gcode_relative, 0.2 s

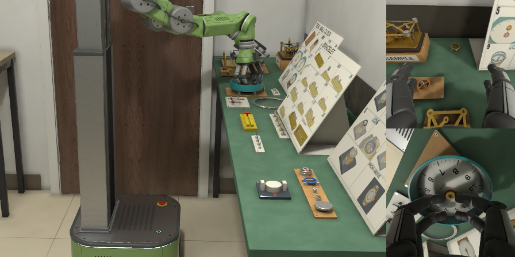R 501 -1 33, 11 -13 -99, 73 69 0, 15, tips 19 -15 131, 18 15 130, -18 15 131, -18 -15 131. L 591 329 95, 82 -3 -57, -4 -100 0, 126, tips 18 79 144, 18 -79 144, -18 -79 144, -18 79 144. Base. Camera 268 -2130 587, 0 94 -33, 100 0 2

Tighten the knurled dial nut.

T1 G91 G1 X3.7 Y6.2 Z0.1 A0.1 B0.0 C23.5 S14.4
